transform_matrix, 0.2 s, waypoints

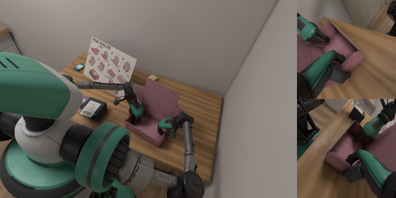R 397 -314 32, -1 -10 -99, 17 98 -10, 8, tips 15 31 124, 22 54 123, 5 54 121, -10 46 60, -22 43 53. L 436 -98 25, 8 22 -97, 34 91 23, 12, tips 14 -32 124, 23 -61 125, 7 -58 125, -10 -45 58, -22 -42 51. Base. Camera -160 -376 937, 64 20 -74, 37 -93 6
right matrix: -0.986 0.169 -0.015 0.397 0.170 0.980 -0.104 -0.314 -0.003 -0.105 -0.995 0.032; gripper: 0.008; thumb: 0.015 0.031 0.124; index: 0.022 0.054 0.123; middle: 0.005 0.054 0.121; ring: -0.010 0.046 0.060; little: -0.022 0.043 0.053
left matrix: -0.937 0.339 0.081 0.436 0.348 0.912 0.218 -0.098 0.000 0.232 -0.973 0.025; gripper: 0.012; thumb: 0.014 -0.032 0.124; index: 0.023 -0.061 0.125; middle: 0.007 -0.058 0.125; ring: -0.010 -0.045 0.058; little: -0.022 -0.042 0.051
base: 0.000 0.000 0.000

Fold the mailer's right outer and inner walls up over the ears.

right matrix: -0.981 0.191 -0.042 0.397 0.195 0.968 -0.160 -0.313 0.010 -0.165 -0.986 0.030; gripper: 0.001; thumb: 0.018 0.059 0.112; index: 0.022 0.049 0.121; middle: 0.005 0.051 0.119; ring: -0.010 0.045 0.059; little: -0.022 0.042 0.051
left matrix: -0.945 0.319 0.070 0.436 0.327 0.921 0.212 -0.096 0.003 0.223 -0.975 0.034; gripper: 0.052; thumb: 0.015 -0.013 0.125; index: 0.024 -0.082 0.125; middle: 0.007 -0.079 0.126; ring: -0.010 -0.040 0.065; little: -0.022 -0.039 0.058
base: 0.000 0.000 0.001
